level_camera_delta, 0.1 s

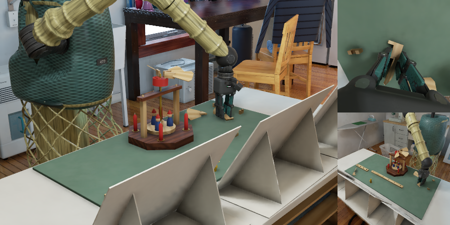R 212 671 1846, -3 100 -1, -90 -3 -44, 21. Base. Camera 702, -1 34 94, 100 2 0

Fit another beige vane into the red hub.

R500500500500500500492
